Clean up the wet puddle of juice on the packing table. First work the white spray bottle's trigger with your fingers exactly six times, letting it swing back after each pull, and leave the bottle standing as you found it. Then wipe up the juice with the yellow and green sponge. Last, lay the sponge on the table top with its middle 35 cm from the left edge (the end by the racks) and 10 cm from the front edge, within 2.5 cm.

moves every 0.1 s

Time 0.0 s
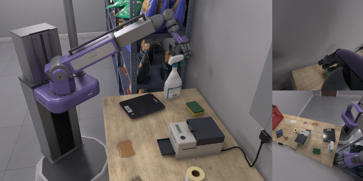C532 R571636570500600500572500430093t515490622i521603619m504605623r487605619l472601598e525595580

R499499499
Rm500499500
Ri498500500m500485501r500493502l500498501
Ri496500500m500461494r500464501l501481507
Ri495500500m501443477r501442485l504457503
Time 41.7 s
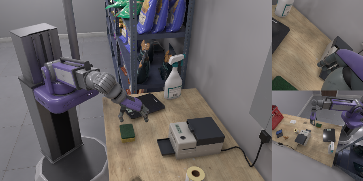C532 R498659448500600500598500519087t515496622i521598621m504599623r487599620l472598600e457616459

hold
hold
hold
hold
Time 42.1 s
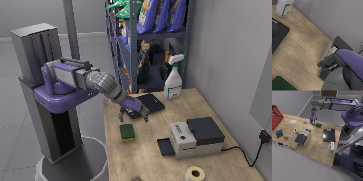C532 R498659448500600500598500519087t515496622i521598621m504599623r487599620l472598600e457616459

hold
hold
hold
hold
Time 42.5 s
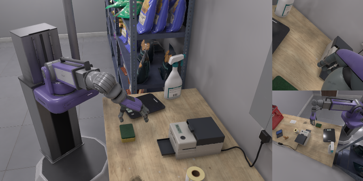C532 R498659448500600500598500519087t515496622i521598621m504599623r487599620l472598600e457616459

done
